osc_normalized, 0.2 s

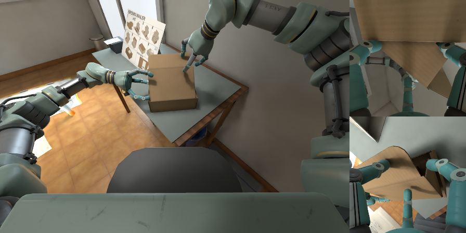R 606 -64 204, 36 32 -88, -68 -56 -48, 71, tips 0 -43 146, 38 22 147, -38 22 146. L 536 116 129, -8 -97 -21, 88 3 -48, 102, tips 0 61 147, 48 -30 147, -51 -29 147. Base. Head 0 54. Camera 99 0 486, 59 0 -81, 0 -100 0

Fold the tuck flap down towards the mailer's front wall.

[0.013, 0.006, -0.045, -0.053, 0.322, 0.000, -0.01, 0.000, 0.000, 0.000, 0.000, 0.000, 0.000, 0.000, 0.000, 0.000, 0.000, 0.002, 0.000, 0.000, 0.000, 0.000, -0.61, 0.000, 0.000, 0.000, 0.006, 0.001, -0.002, 0.000, 0.000, 0.000, 0.000, 0.000, 0.000, 0.000, 0.000]
